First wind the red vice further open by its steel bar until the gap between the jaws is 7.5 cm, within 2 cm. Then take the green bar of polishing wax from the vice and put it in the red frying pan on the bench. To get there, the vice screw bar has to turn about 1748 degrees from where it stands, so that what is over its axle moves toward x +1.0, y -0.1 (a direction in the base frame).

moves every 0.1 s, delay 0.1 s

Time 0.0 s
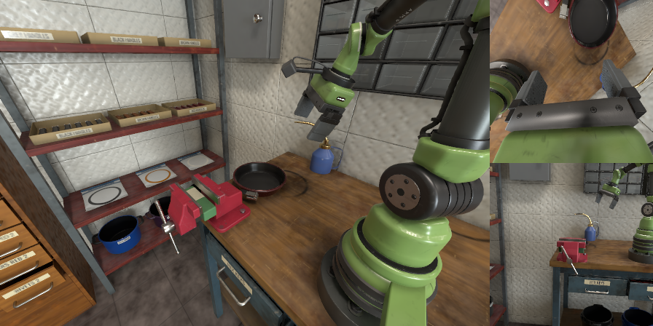C530 R537543361470593523492474596094

hold
R497501499502493498500
R491503497506483496500
R483506494511468492500
R476508492515455489500
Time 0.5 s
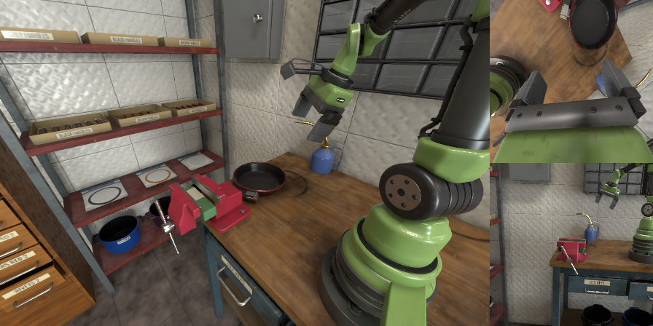C530 R535543361470593523482471594094

R471510490518445486500
R469511489520440485500
R468511489521437485500
R467511488521437486500
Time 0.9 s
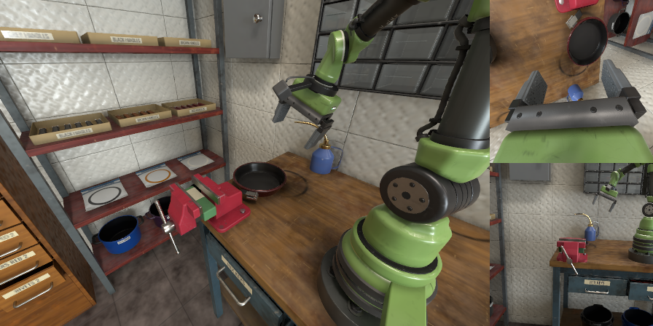C530 R526547358471593524431462562094

R466511489522436486500
R466511488522437486500
R466511488523437486500
R466511488523437487500
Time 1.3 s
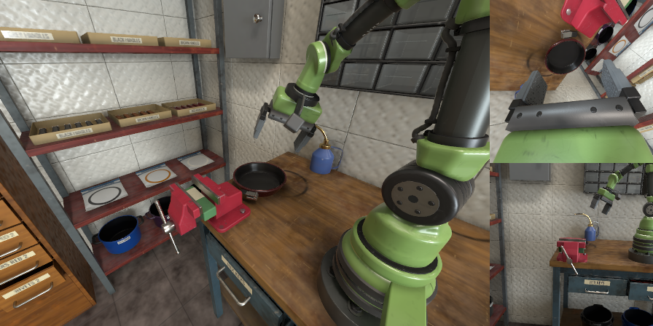C530 R516550355469592525405469495094

R465511488524437487500
R465511488525437487500
R465511488526438487500
R464511488526438488500
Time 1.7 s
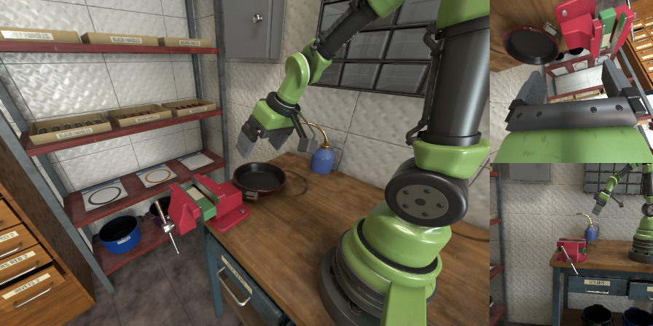C530 R505554351465590526428492431094

R464511488527439488500
R463511487528439489500
R463512487529439489500
R462512487530440490500
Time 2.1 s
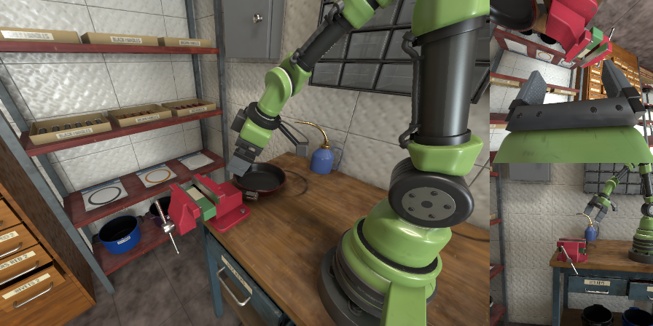C530 R494557348459587527487523404094

R462512487531441490500
R461511486533441491500
R461511486534442491500
R460511486535442492500
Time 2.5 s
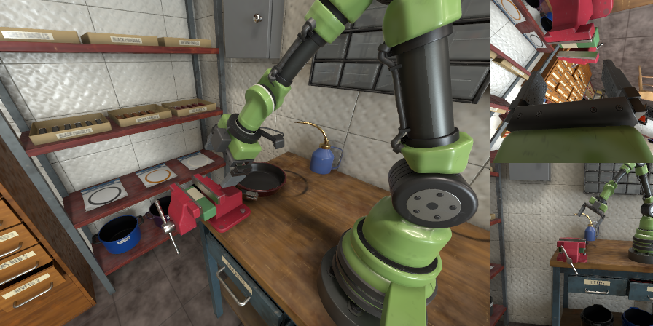C530 R482561344452583527548551428094

R460512485536443492500
R460512485538444493500
R460512485540446494500
R460512485541447495500
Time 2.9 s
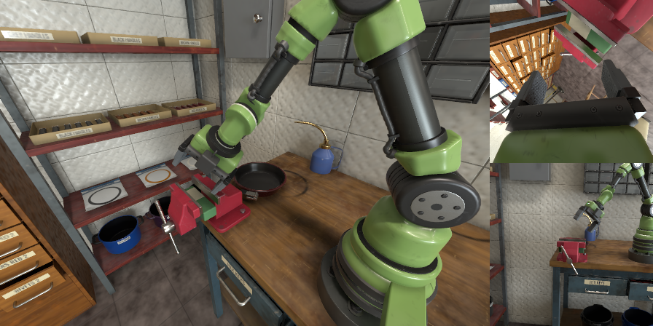C530 R470565340442578525579561492094

R460511486542448496500
R460511486542450497500
R465510487539456498500
R472508490532465499500
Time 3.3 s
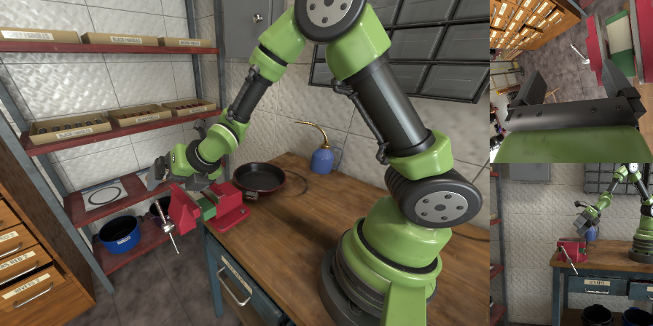C530 R457568336432570523567546559094

R481505493523476500500
R489503496
hold
hold
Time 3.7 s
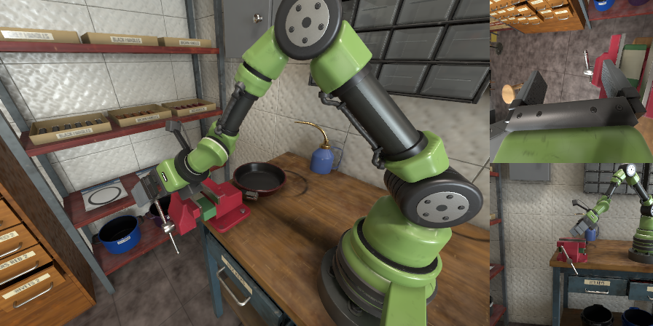C530 R451570333427565521548528583094

hold
hold
R500509489500500500500
R499519476
R499534462501500501500
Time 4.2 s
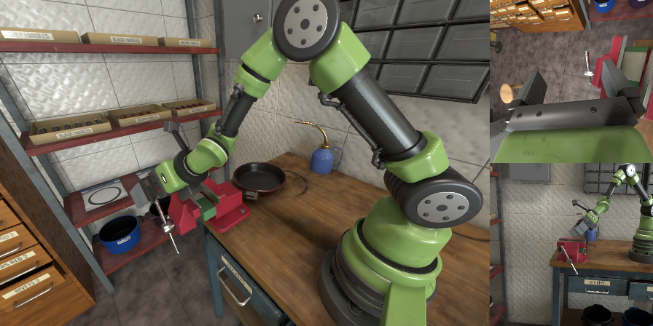C530 R451570333426564521547527584094

R499546455
R500559460502499501500
R501569469502498501500
R507574479503496502500
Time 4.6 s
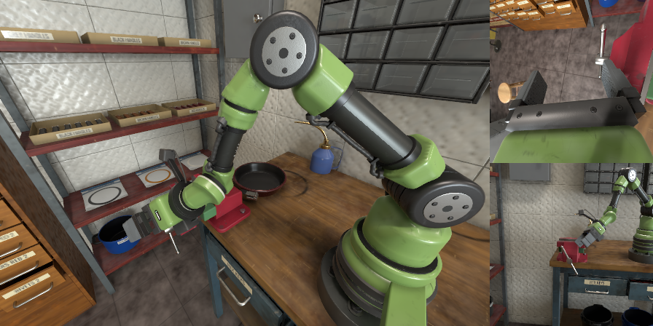C530 R450583321426563522547527584094

R511575488504495502500
R509573507506492504500
R500568525509489505500
R481554529509487506500
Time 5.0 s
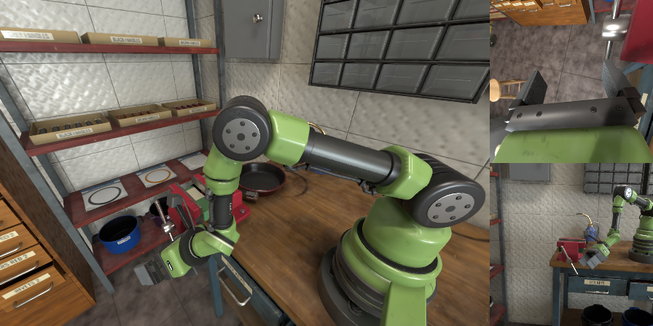C530 R452606316423561521543524587094

R466536521509487506500
R477513503
R499492488503497502500
R517465475499502499500
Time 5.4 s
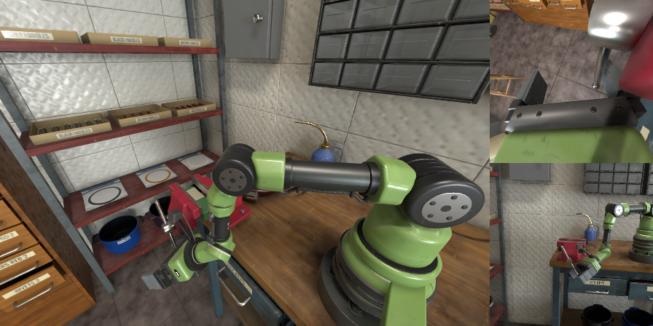C530 R445620323417554516530518594094

R522443472496506496500
R511429480494507495500
R494426496493508495500
R476439516492508495500
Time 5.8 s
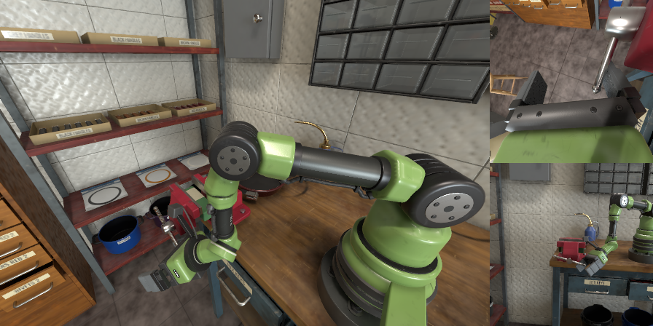C529 R454606313420557517534520592094

R464454530493508495500
R463468533494507496500
R470479527496505498500
R493498502
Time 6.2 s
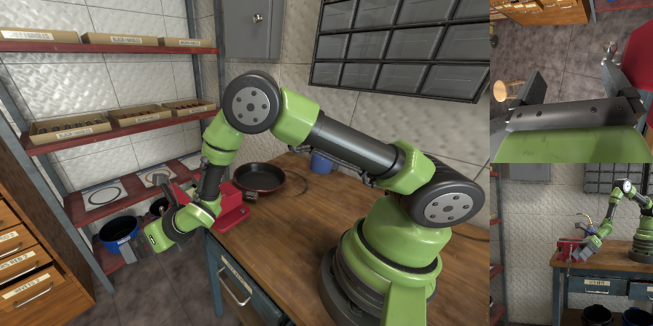C530 R443593322426565519546527585094

R520523477499500498500
R537543465502497499500
R542556470504494501500
R532564494507490504500
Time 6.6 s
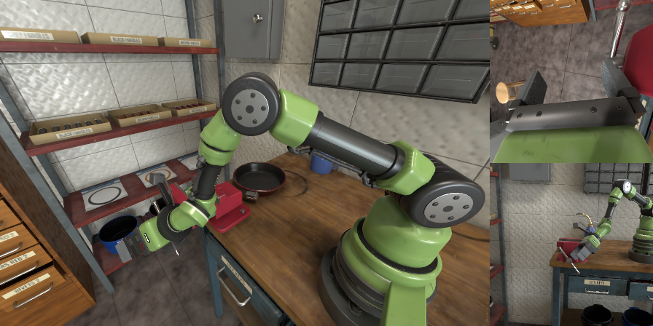C530 R445596319427566519547528584094

R515565517510487506500
R487554525511485508500
R469538518511486509500
R480511499509490507500
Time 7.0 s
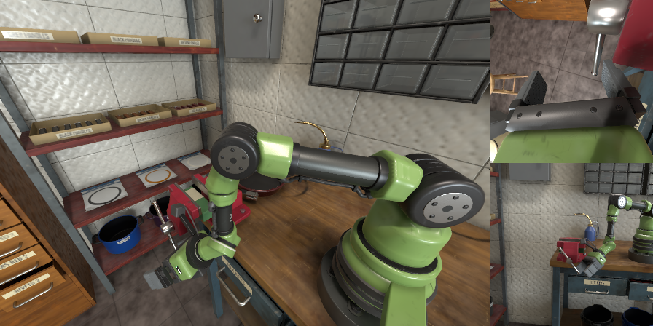C529 R454614317422560515534522591094

R503485483505496503500
R518458472501502500500
R520440473497506497500
R506431484495509496500
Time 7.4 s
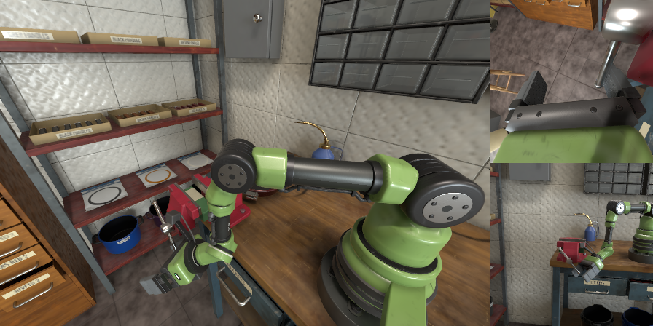C530 R448616318418556514528518594094

R490433501493510495500
R472446519492510495500
R462457532492510496500
R462469534493508498500
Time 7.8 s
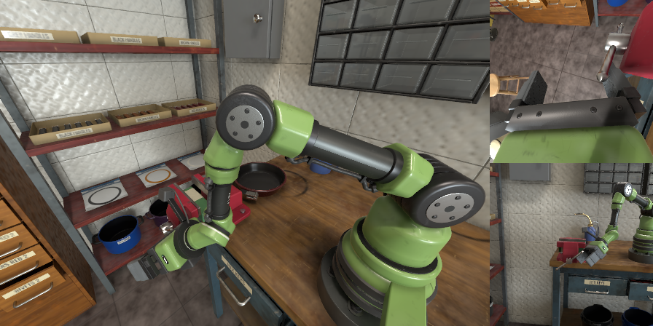C529 R451596313423561517538523589094

R469480527495506499500
R493499502
R520523477499500498500
R537543465502497499500
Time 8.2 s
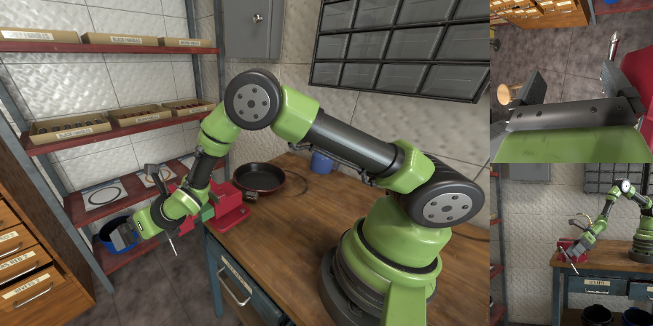C530 R439591324427565519547528583094

R542556469504494501500
R532564493507490504500
R514565516509487506500
R487554524511485508500
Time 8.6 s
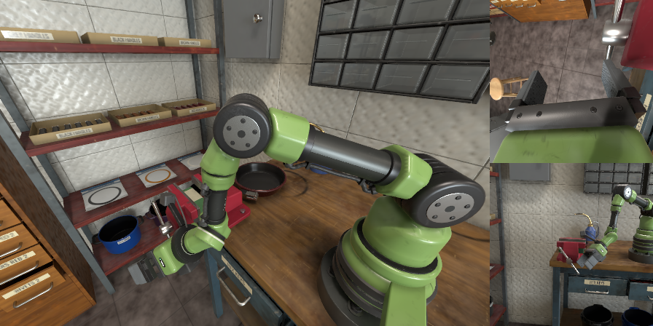C529 R453605312425564517542526587094

R469538518511486508500
R480510500509490507500
R502485483505495504500
R518458473501502500500
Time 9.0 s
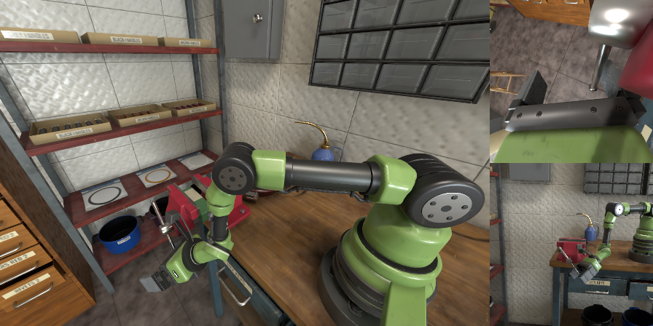C530 R445620321418556513528519594094

R520440472497506497500
R507431484495509496500
R490434500493510495500
R473446519492511495500
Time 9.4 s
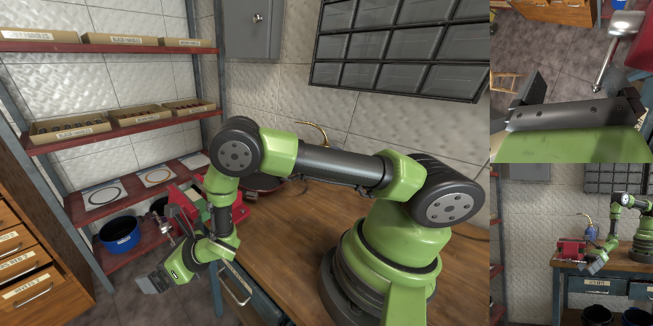C529 R453604311420558515532520593094

R462457532492510496500
R462469534493508498500
R469480528496506499500
R493499502499502499500
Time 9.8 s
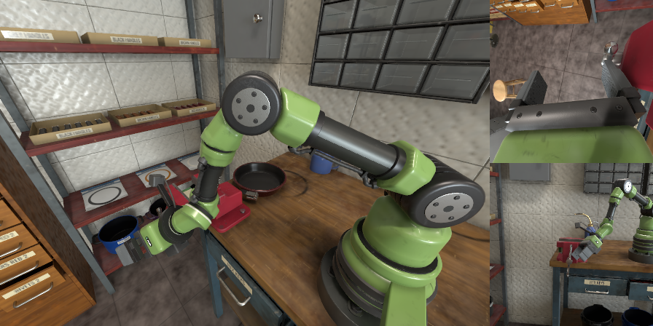C530 R442593321426565519545527585094

R520523477
R537543465501497499500
R542556469503494501500
R531564494507490504500
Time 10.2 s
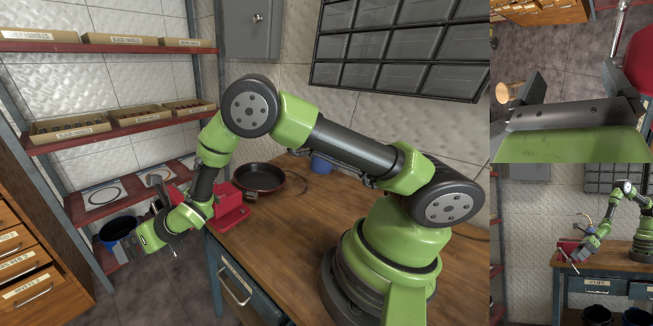C530 R444596318427566519547528584094

R514565516510487506500
R487554524511485508500
R469537518511486509500
R480510500509490507500
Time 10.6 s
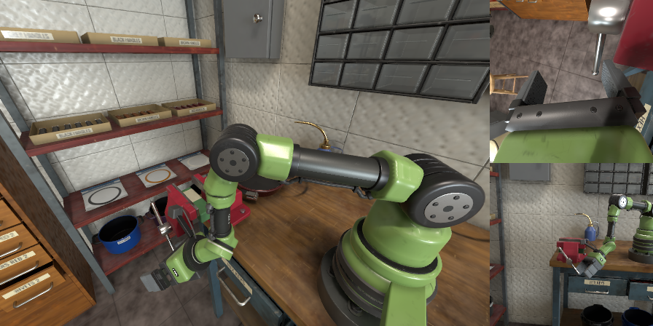C529 R453614316422560515534522591094

R502485483505495504500
R518458473501501500500
R520440472497506497500
R507431484495509496500
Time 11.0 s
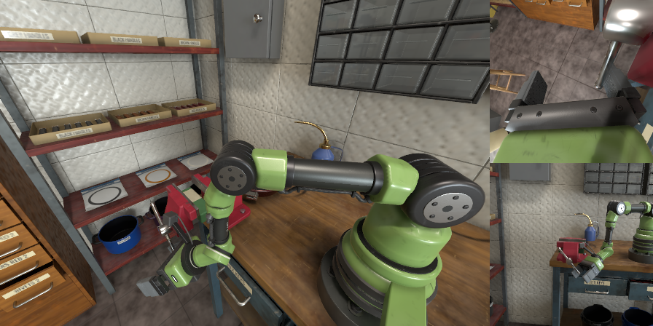C530 R447616317418555513527518594094

R490434500493511495500
R473446519492511495500
R463458532492511496500
R463469533493509497500
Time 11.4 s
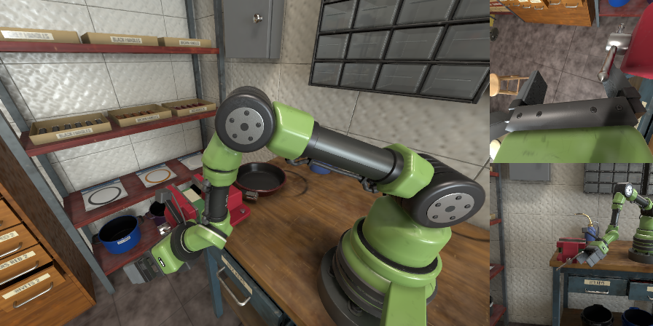C529 R450596312423561517538523590094

R469479529495506499500
R480487518
R491495509
hold
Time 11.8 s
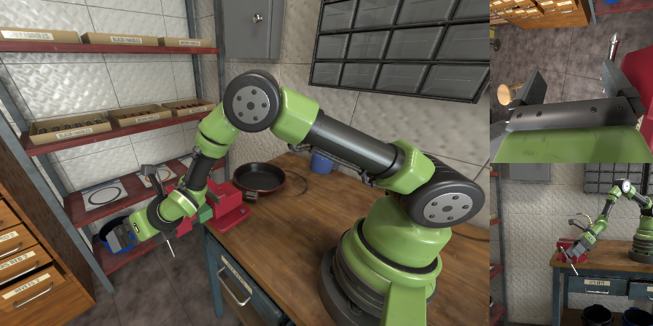C530 R438590324426565519547528584094

hold
hold
hold
R514513483500500499500
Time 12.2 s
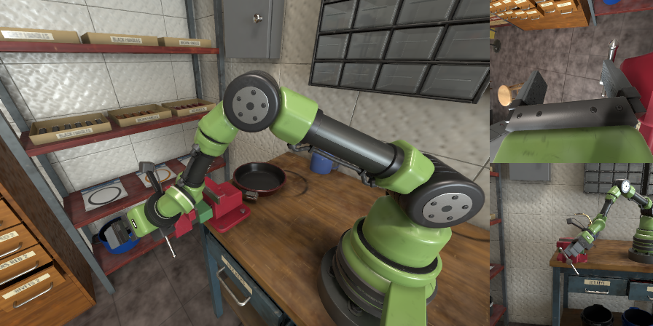C530 R437589325426565520547528583094

R528528468500499499500
R541546461501497499500
R543557469503494501500
R532564494507490503500
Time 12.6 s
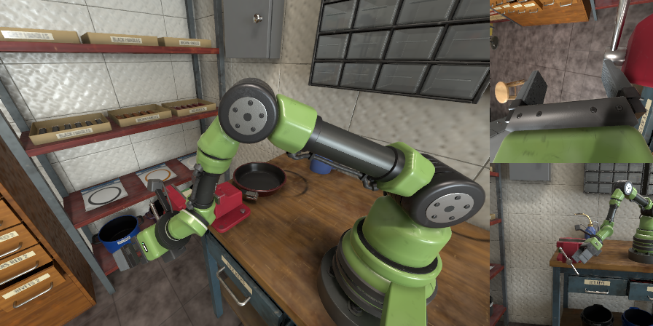C530 R445598317427565519546528584094

R515565516510487506500
R487555524511485508500
R469538518511485509500
R480511500509490506500
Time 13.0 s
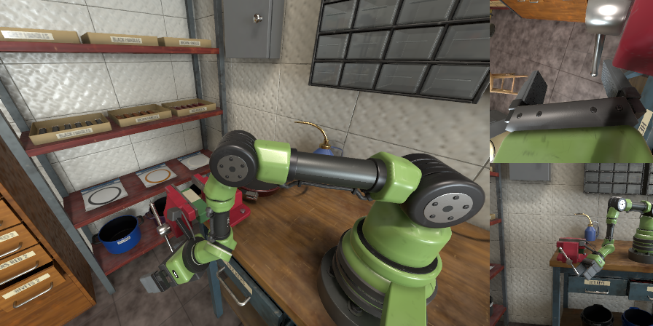C530 R448617319421559515533521592094

R503485483505496503500
R518458473501502500500
R520440473497506497500
R506432484495509496500
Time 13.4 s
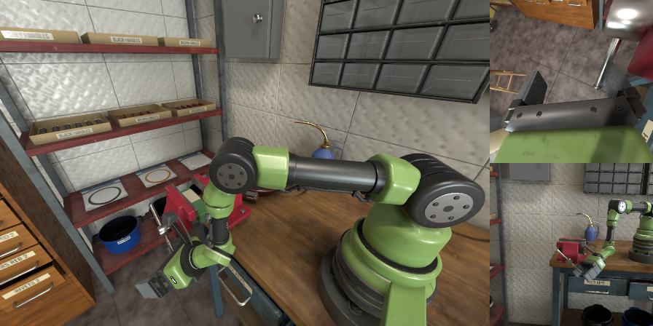C530 R448614316418556514529518594094

R490434500493510495500
R473446519492511496500
R462457532492510496500
R462469534493508497500
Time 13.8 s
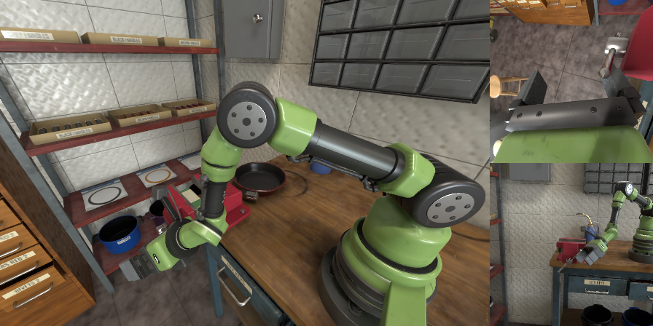C530 R446596316424562518541524588094

R469481528495505499500
R493499502498502499500
R520523477
R537543465502497499500
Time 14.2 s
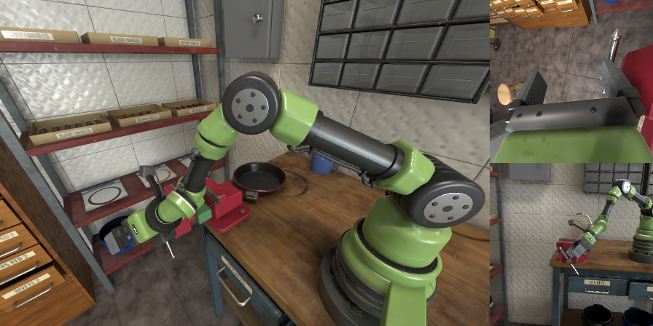C530 R438591322427565519547528584094

R542557470504494501500
R532564494507490504500
R514565516509487506500
R487554524511485508500
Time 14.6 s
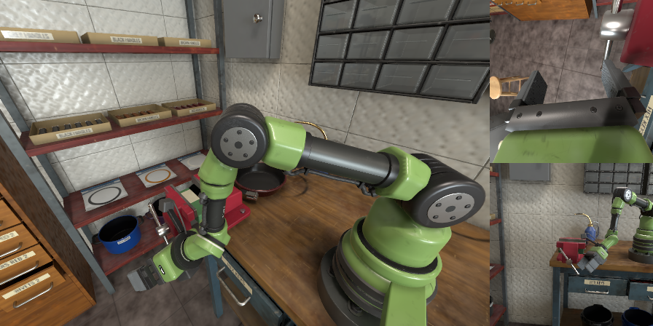C529 R452607311424563517540525588094

R469537518511486509500
R480510500509490507500
R502485483505496504500
R518458472501502500500
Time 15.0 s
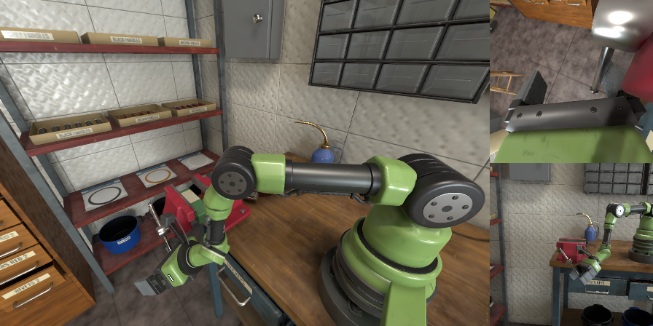C530 R444619319418555513527518595094

R520440472497506497500
R506432484495509496500
R489434501493510495500
R472446519492510495500
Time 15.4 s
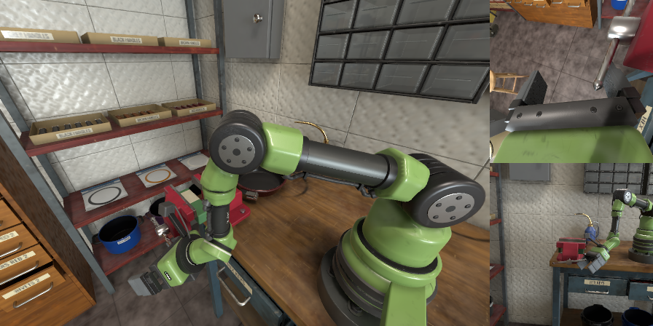C529 R452602309420558516533520592094

R462457532491510496500
R462470534493508497500
R469481527495506499500
R493499502498502499500
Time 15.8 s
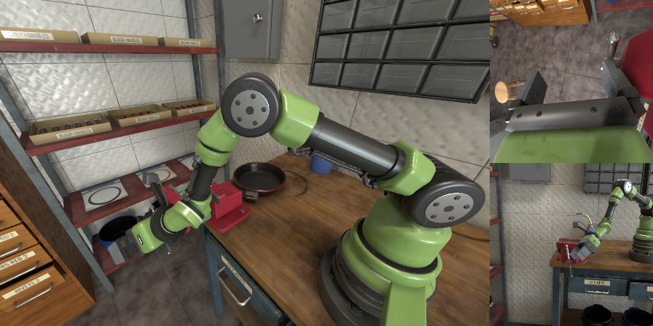C530 R439591321426564519546528585094

R520523477
R537543465501497499500
R542556470504494501500
R532564494507490504500
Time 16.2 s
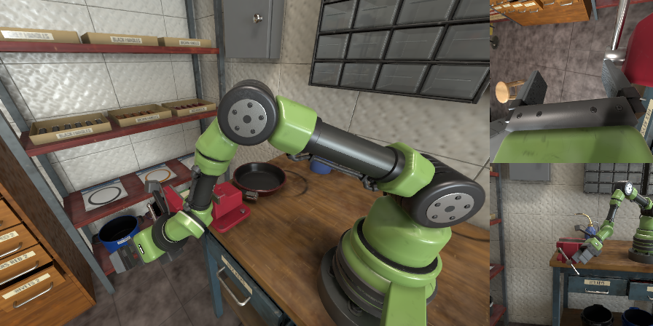C530 R444598316427565519546528584094

R514565516510487506500
R487554524511485508500
R469538518511485509500
R480511500509490507500
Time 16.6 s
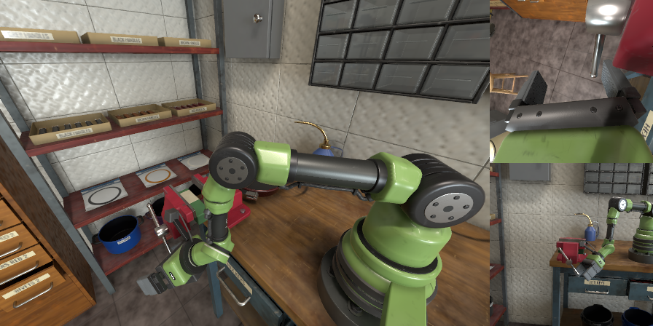C530 R447617318421559515533521592094

R503485483505496503500
R518458473501502500500
R520440472497506497500
R506432484495509496500
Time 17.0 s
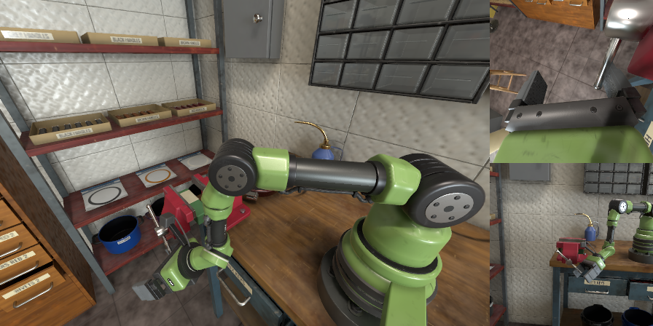C530 R447614315418556514529518594094

R489434500493510495500
R472446519492511495500
R462457532492510496500
R462469534493508498500
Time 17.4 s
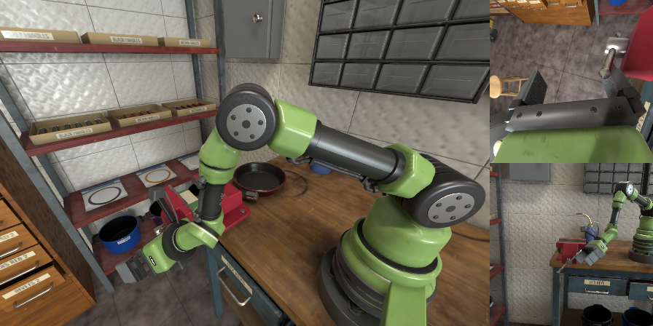C530 R444596315424562518541524588094

R469480527495505499500
R493499502
R520523477499500498500
R537543465501497499500
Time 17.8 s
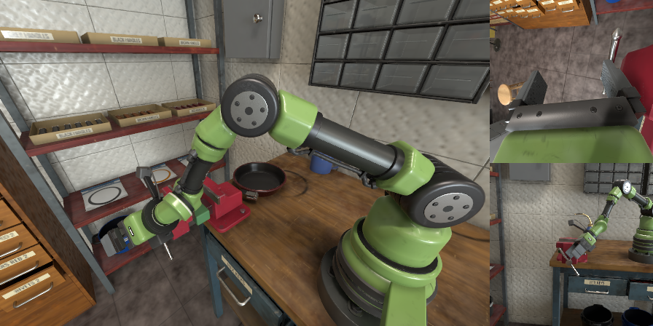C530 R437592321426565519547529584094

R542556469504495501500
R532564493507491504500
R514565516510487506500
R487554525511485508500
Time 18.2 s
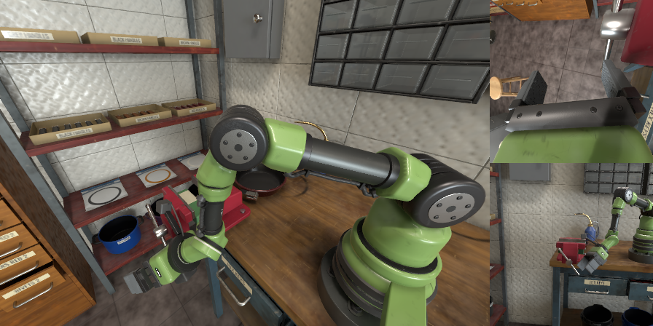C529 R451607310424563517541525588094

R469537519511485508500
R480510500509490507500
R502485483505495503500
R518458472501502500500
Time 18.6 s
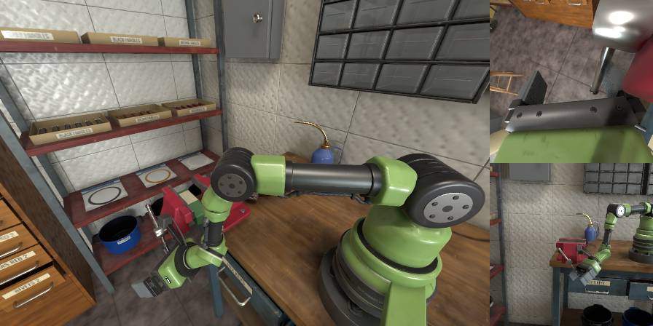C530 R443619318418555513527518595094

R520440472497506497500
R507432484495509496500
R490434500493510495500
R473446519492511495500
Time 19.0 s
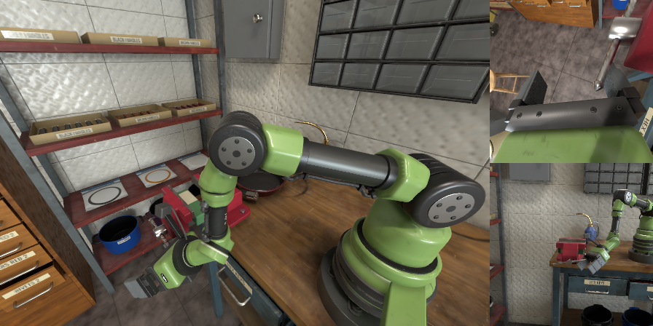C529 R450602308420558515533520592094

R462457532492511496500
R463470533493509497500
R469479529495506499500
R480487518
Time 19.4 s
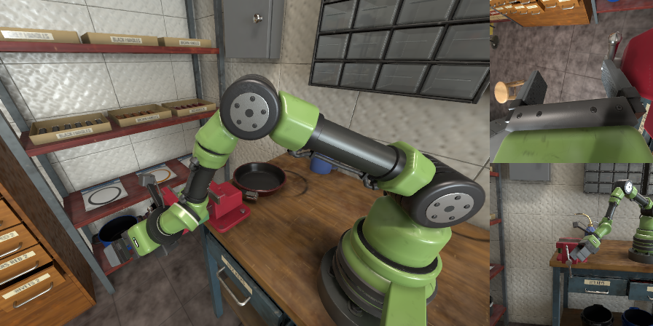C530 R438591320426564519546527585094

hold
hold
hold
hold
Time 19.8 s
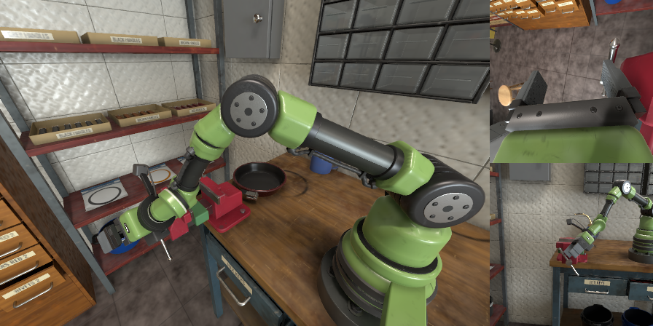C530 R435590323427565519547528584094

hold
R514513484500500499500
R528527468500499499500
R541545462501497499500
R543557469503494501500
